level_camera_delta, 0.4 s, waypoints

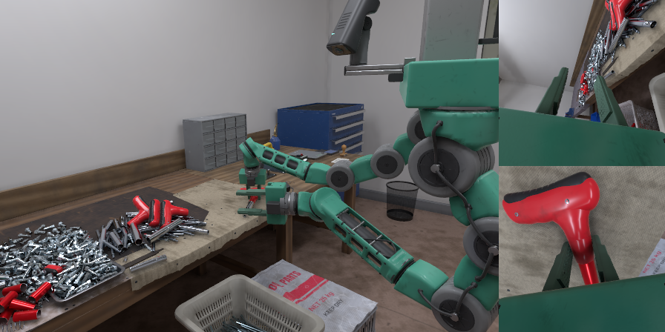R 8 522 1404, 5 97 23, 98 0 -22, 33. L -43 351 921, -97 3 24, 3 100 1, 46. Base. Camera 531, -1 26 97, 100 3 0

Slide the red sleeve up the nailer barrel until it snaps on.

R500501500500500500520 L500500500 B500500500
